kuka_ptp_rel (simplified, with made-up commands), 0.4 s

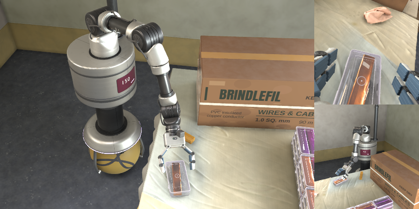R joints 15 72 88 45 -39 162, 649 -284 88, 55 -61 -57, -74 -67 0, 110. Torso joints 32. Camera 1071 -1025 1247, -42 60 -68, 82 57 -1

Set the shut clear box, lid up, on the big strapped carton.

PTP_REL {A1 0.02, A2 5.85, A3 -4.89, A4 -0.83, A5 -0.68, A6 1.05}
